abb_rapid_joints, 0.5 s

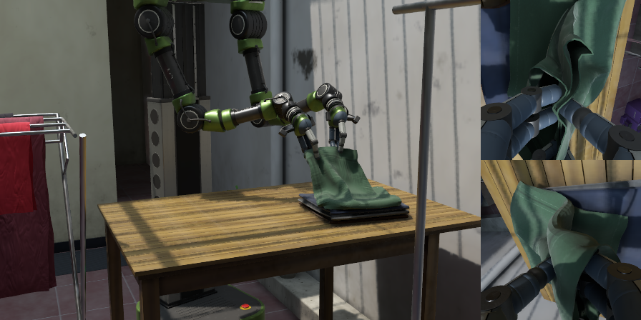R joints -41 15 89 -57 -64 -104, 615 76 994, 51 6 -86, -80 40 -45, 0, tips 0 -8 147, 12 7 148, -12 7 148. L joints 4 9 103 37 -57 148, 643 166 1010, 34 -27 -90, 82 -38 42, 0, tips 0 6 146, 12 -8 148, -12 -9 147. Torso joints 713. Base. Camera 1918 -1272 1328, -77 61 -18, 62 78 -1
T_ROB_R: MoveAbsJ [-40.7,15.5,89.3,-56.6,-64.2,-103.8], vmax, fine, tool0;
T_ROB_R: g_MoveTo 0.0;
T_ROB_R: Set_thumb [0.0,-8.2,147.1];
T_ROB_R: Set_index [11.5,7.0,148.2];
T_ROB_R: Set_middle [-11.5,6.6,147.6];
T_ROB_L: MoveAbsJ [4.2,8.9,103.0,37.2,-57.0,147.7], vmax, fine, tool0;
T_ROB_L: g_MoveTo 0.0;
T_ROB_L: Set_thumb [0.0,5.9,146.4];
T_ROB_L: Set_index [11.5,-7.9,147.5];
T_ROB_L: Set_middle [-11.5,-8.8,147.3];
Set_torso [713.2];
Set_base [0.0,0.0,0.0];

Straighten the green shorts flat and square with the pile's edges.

T_ROB_R: MoveAbsJ [-44.7,14.3,83.2,-68.1,-61.8,-93.4], vmax, fine, tool0;
T_ROB_R: Set_thumb [0.0,12.5,136.6];
T_ROB_R: Set_index [11.5,-9.2,140.4];
T_ROB_R: Set_middle [-11.5,-8.5,140.2];
T_ROB_L: MoveAbsJ [8.6,3.3,101.5,50.2,-50.2,134.7], vmax, fine, tool0;
T_ROB_L: Set_thumb [0.0,-13.3,136.2];
T_ROB_L: Set_index [11.5,7.1,140.8];
T_ROB_L: Set_middle [-11.5,6.1,140.6];
